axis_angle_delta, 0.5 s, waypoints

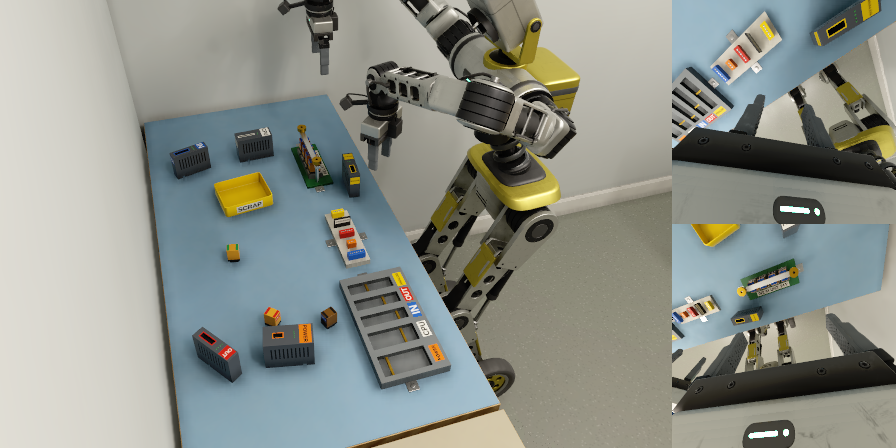R 423 -245 1159, 0 0 -100, -9 -100 0, 110. L 364 56 1046, 0 0 -100, -75 -66 0, 52. Base. Camera 791 1109 1883, -21 -70 -68, -96 29 0

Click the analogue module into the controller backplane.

right position: 0.9 -5.4 0.1; rotation: -0.12 0.10 -0.99 1.4
left position: 1.8 -12.1 -6.3; rotation: 0.00 -0.01 -1.00 37.8
